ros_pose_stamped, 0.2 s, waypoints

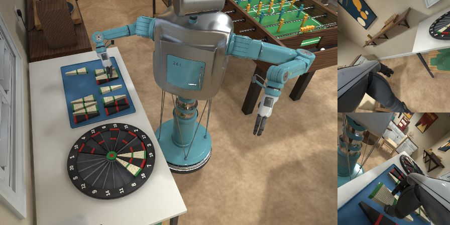R 92 -486 84, 0 0 -100, 74 68 0, 17, tips 15 24 124, 16 68 125, 7 44 63. L 353 399 271, 0 0 -100, -100 0 0, 96, tips 15 12 123, 21 -106 124, 4 -106 125. Base. Camera 1184 243 1149, -64 -20 -74, -32 95 3
right_pose: {position: {x: 0.0919, y: -0.4862, z: 0.0843}, orientation: {x: -0.402, y: -0.915, z: 0.002, w: 0.001}}
right_gripper: {position: 0.0166}
right_thumb: {thumb_x: 0.0150, thumb_y: 0.0243, thumb_z: 0.1241}
right_index: {index_x: 0.0156, index_y: 0.0683, index_z: 0.1252}
right_middle: {middle_x: 0.0068, middle_y: 0.0436, middle_z: 0.0634}
left_pose: {position: {x: 0.3528, y: 0.3993, z: 0.2711}, orientation: {x: -0.707, y: 0.707, z: 0.000, w: 0.000}}
left_gripper: {position: 0.0960}
left_thumb: {thumb_x: 0.0151, thumb_y: 0.0120, thumb_z: 0.1231}
left_index: {index_x: 0.0212, index_y: -0.1057, index_z: 0.1242}
left_middle: {middle_x: 0.0041, middle_y: -0.1062, middle_z: 0.1253}
base: {forward: 0.0000, left: 0.0000, turn_left: 0.000}

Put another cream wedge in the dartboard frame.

right_pose: {position: {x: 0.1465, y: -0.4417, z: 0.0845}, orientation: {x: -0.387, y: -0.922, z: -0.002, w: 0.000}}
right_gripper: {position: 0.0022}
right_thumb: {thumb_x: 0.0153, thumb_y: 0.0324, thumb_z: 0.1222}
right_index: {index_x: 0.0163, index_y: 0.0606, index_z: 0.1237}
right_middle: {middle_x: 0.0068, middle_y: 0.0456, middle_z: 0.0626}
